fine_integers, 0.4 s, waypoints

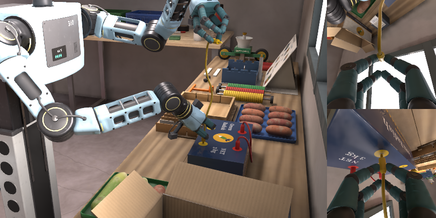R 601 32 155, 40 61 -68, -79 61 8, 7, tips 18 -9 130, 19 14 132, -19 5 130, -19 -5 130. L 622 -2 470, 53 -52 -67, 70 71 0, 9, tips 18 11 131, 19 -13 131, -19 -6 130, -19 6 130. Base. Camera 801 -989 635, -30 88 -37, 95 32 0
60083,3242,15521,-10182,21573,5454,709,1812,-891,13041,1857,1438,13172,-1857,494,12971,-1857,-493,12972,62162,-157,46991,8916,21605,-3935,858,1847,1147,13082,1857,-1330,13098,-1857,-611,13024,-1857,608,13020,0,0,0

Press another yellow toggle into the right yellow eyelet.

60099,3204,15172,-10185,21602,5447,0,1826,1162,11988,1857,-2052,10980,-1857,-2246,11080,-1857,2246,11080,62233,-199,46730,8922,21615,-3933,0,1852,606,12908,1957,-421,12708,-1857,-55,12804,-1857,40,12802,-2,0,0
